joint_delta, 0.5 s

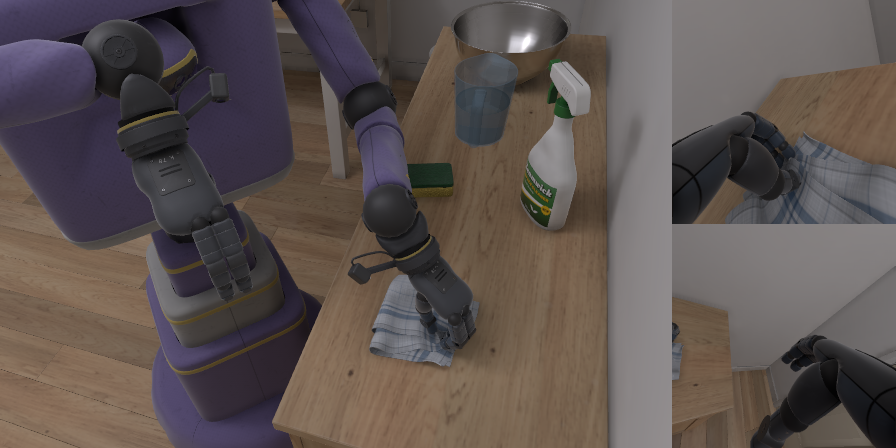R joints 101 14 -93 101 -121 86 -91, 504 0 1093, 0 0 -100, 100 0 0, 83, tips 17 -11 104, 26 92 107, 7 92 107. L joints 27 19 -28 88 -3 -74 49, 555 254 822, 2 2 -100, -93 -37 -2, 13, tips 17 -24 106, 26 -53 106, 7 -53 106. Torso joints 389. Camera 913 -23 1492, -67 25 -70, 44 89 -9

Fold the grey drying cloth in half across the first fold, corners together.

L490501499515496493504487t500490500i500509500m500509500
